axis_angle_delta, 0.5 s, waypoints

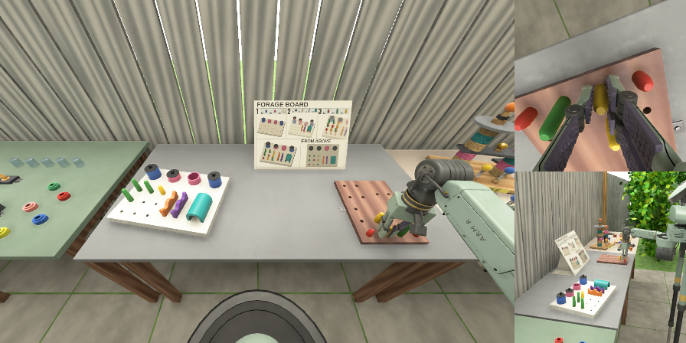R 525 -409 38, 0 0 -100, 34 94 0, 15. Base. Head 0 42. Camera 239 0 554, 74 0 -67, 0 -100 0

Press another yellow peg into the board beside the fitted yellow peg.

position: 0.7 4.7 6.6; rotation: -0.57 -0.82 -0.04 0.1; gripper: 0.0
base: 0.0 0.0 0.0
head: 0.1 0.0
